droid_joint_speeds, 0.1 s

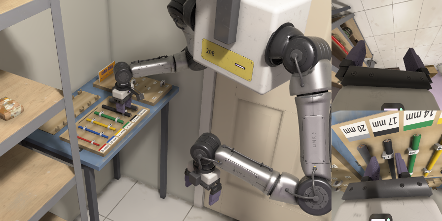R joints -38 15 38 108 32 -85 41, 113 -522 855, 0 -1 -100, 94 34 0, 40. L joints 18 33 -64 124 31 -101 71, 275 111 933, 0 0 -100, 0 100 0, 94. Torso joints 525. Base. Camera 1010 742 1903, -55 -61 -57, -75 66 2

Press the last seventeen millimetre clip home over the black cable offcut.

[-0.18, 0.11, 0.27, -0.23, 0.28, 0.15, -0.29, 0.57, 0.00, 0.00, 0.00, 0.00, 0.00, 0.00, 0.00, 0.00, 0.000, 0.000, 0.000, 0.00]
